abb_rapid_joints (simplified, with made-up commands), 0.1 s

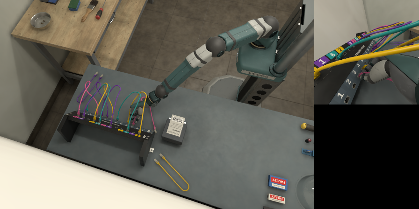R joints -46 74 54 -12 67, 625 631 913, 3 82 -57, 100 -3 1, 0, tips 15 36 125, 16 54 126, 6 45 63. Torso joints 672. Base. Camera 323 936 2090, 16 -34 -93, -95 -30 -5
MoveAbsJ [-45.7,74.2,54.4,-11.7,66.6], v10, fine, tool0;
g_MoveTo 0.0;
Set_thumb [14.9,35.9,124.9];
Set_index [16.2,53.9,126.3];
Set_middle [6.1,44.5,63.1];
Set_torso [671.9];
Set_base [0.0,0.0,0.0];

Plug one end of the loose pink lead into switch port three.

MoveAbsJ [-45.6,74.1,54.8,-12.1,66.6], v20, fine, tool0;
g_MoveTo 8.3;
Set_thumb [15.5,28.4,124.3];
Set_index [15.2,66.6,126.3];
Set_middle [6.1,43.4,71.4];
